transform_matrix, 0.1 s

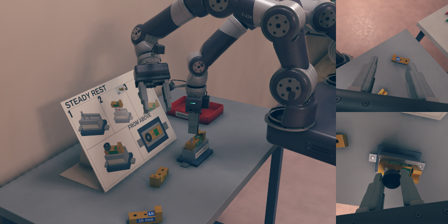R 410 161 121, 3 2 -100, 50 -86 0, 31. L 356 393 286, -59 40 -70, 57 82 -1, 52. Base. Camera -399 1196 756, 61 -68 -40, -75 -66 0
right matrix: 0.863 0.505 0.027 0.410 0.505 -0.863 0.016 0.161 0.032 0.000 -1.000 0.121; gripper: 0.031
left matrix: -0.570 0.574 -0.588 0.356 0.411 0.819 0.400 0.393 0.711 -0.014 -0.703 0.286; gripper: 0.052
base: 0.000 0.000 0.000

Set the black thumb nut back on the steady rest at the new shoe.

right matrix: 0.845 0.535 0.001 0.408 0.535 -0.845 0.005 0.175 0.003 -0.003 -1.000 0.118; gripper: 0.000
left matrix: -0.579 0.541 -0.610 0.354 0.386 0.841 0.379 0.406 0.718 -0.016 -0.696 0.293
